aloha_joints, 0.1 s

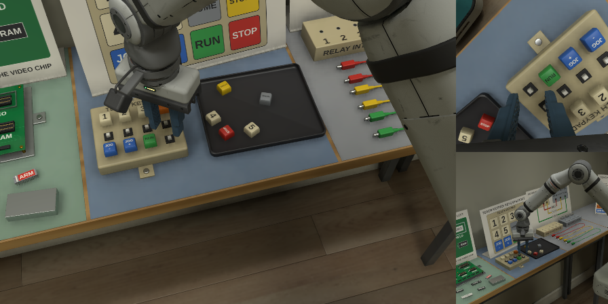R joints -23 40 96 0 44 -116, 587 223 65, 0 0 -100, 66 75 1, 29. Torso joints 433. Camera 89 281 685, 55 -17 -82, -33 -94 -2
[-0.399, 0.694, 1.672, 0.004, 0.770, -2.025, 0.26, 0.433]

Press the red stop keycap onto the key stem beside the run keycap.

[-0.363, 0.673, 1.712, 0.001, 0.751, -1.569, 0.26, 0.433]
